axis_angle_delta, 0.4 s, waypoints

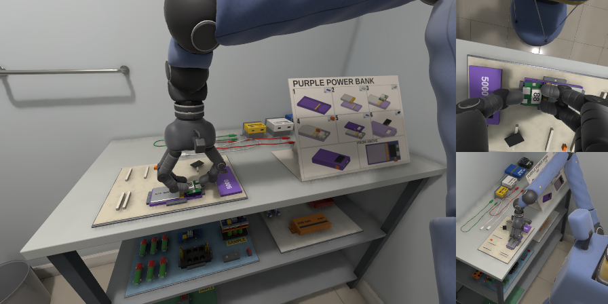R 501 -23 32, -2 6 -100, -11 99 6, 27, tips 0 -25 159, 15 24 161, -15 24 160. Base. Head -14 28. Camera 142 -26 313, 86 -21 -47, -24 -97 0

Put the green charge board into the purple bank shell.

position: 0.0 0.0 -0.3; rotation: 0.01 0.01 -1.00 5.0; gripper: 1.2; thumb: 0.0 0.5 -0.2; index: 0.0 -0.5 -0.2; middle: 0.0 -0.4 -0.1
base: 0.0 0.0 0.0
